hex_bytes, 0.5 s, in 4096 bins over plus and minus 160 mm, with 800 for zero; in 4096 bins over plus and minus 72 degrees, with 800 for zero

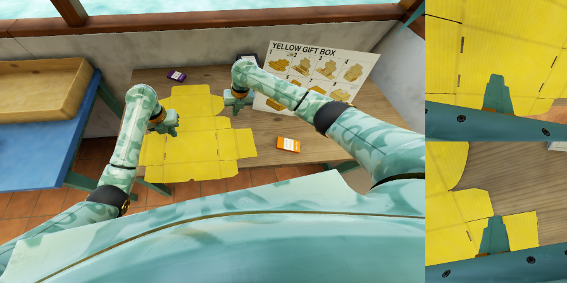R 99 547 427, 0 100 0, 100 0 7, 0. L -158 541 317, 21 98 2, 97 -21 8, 0. Base. Head -12 63. Camera 636, 0 89 46, 100 0 0

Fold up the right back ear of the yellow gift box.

80A801882800800800FF37FE7E9888800800800FF2800800800800800
